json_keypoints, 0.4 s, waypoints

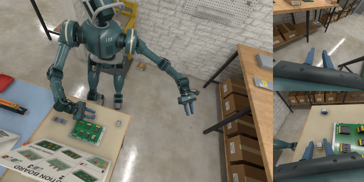R 556 9 30, -6 73 -68, 99 10 1, 32. L 527 642 121, 77 33 -55, 40 -92 1, 27. Base. Camera 903 196 888, -55 9 -83, -3 99 13
{"right": {"points": [563.8, -78.9, 112.1, 530.1, 5.9, 29.9, 582.3, 11.2, 30.7]}, "left": {"points": [434.4, 602.0, 186.4, 536.0, 620.5, 121.1, 517.1, 663.4, 120.7]}, "base": [0.0, 0.0, 0.000]}

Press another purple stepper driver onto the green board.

{"right": {"points": [563.9, -79.4, 109.9, 546.1, 7.1, 28.0, 566.5, 9.2, 28.3]}, "left": {"points": [434.3, 601.8, 186.8, 536.0, 620.4, 121.4, 517.1, 663.3, 121.0]}}
